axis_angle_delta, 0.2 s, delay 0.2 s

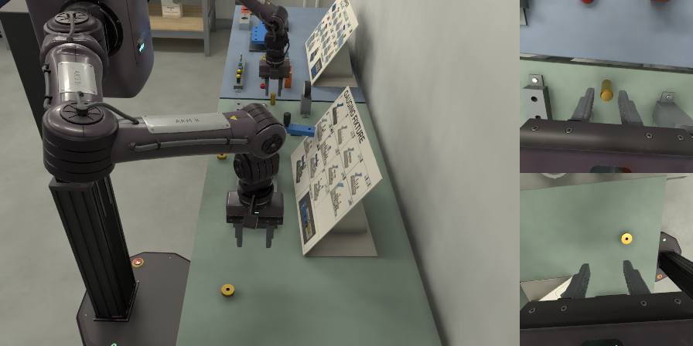R 411 -368 1044, 0 0 -100, -100 0 0, 50. L 461 491 913, 0 0 -100, 100 -1 0, 36. Base. Camera 416 -1001 1754, 0 77 -64, 100 2 3

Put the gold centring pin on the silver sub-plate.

right position: 0.0 0.0 0.0; rotation: 1.00 0.01 0.04 0.1
left position: 0.1 0.0 -1.8; rotation: -0.35 0.94 0.00 0.1; gripper: 0.0
base: 0.0 0.0 0.0
